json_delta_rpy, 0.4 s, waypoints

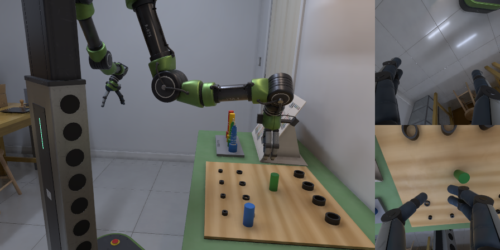R 347 -588 114, 0 0 -100, -78 -63 0, 37, tips 0 -28 146, 12 27 147, -12 26 147. L 442 593 98, 0 0 -100, -100 0 0, 126, tips 0 75 145, 12 -74 147, -12 -74 147. Base. Camera -451 -983 433, 69 68 -26, 70 -71 2

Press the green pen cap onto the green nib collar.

{"right": {"position": {"x": -38.2, "y": -50.4, "z": -25.7}, "rotation": {"roll": -0.2, "pitch": 0.2, "yaw": -4.4}, "grip": 0.29, "thumb": {"thumb_x": 0.0, "thumb_y": 0.9, "thumb_z": -0.4}, "index": {"index_x": 0.0, "index_y": 0.4, "index_z": -0.1}, "middle": {"middle_x": 0.0, "middle_y": -0.2, "middle_z": -0.4}}, "left": {"position": {"x": 0.2, "y": 0.2, "z": -0.2}}, "base": {"forward": -0.1, "left": 0.1, "turn_left": 0.0}}
